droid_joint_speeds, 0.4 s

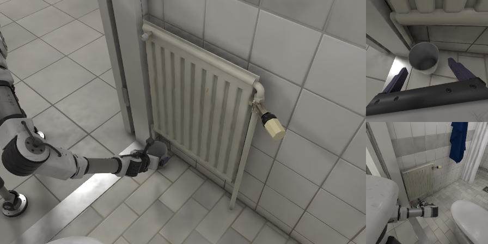R joints 68 73 -134 87 -34 22 -99, 691 -42 114, 31 65 -69, 91 -41 2, 103. Torso joints 168. Camera 751 -804 1179, 5 66 -75, 100 -8 0

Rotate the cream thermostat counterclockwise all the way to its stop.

[0.12, 0.60, 0.02, 0.44, -0.11, -0.15, 0.09, 0.07, 0.000]
